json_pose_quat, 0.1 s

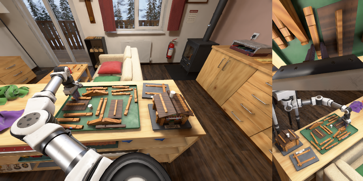R 744 439 21, -1 0 -100, -100 2 1, 19. Base. Camera 253 -2 529, 74 -1 -67, -2 -100 0
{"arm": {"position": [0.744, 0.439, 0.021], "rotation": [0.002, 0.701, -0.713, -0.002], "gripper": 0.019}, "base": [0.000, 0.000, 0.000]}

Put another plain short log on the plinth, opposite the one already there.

{"arm": {"position": [0.744, 0.439, 0.031], "gripper": 0.011}}
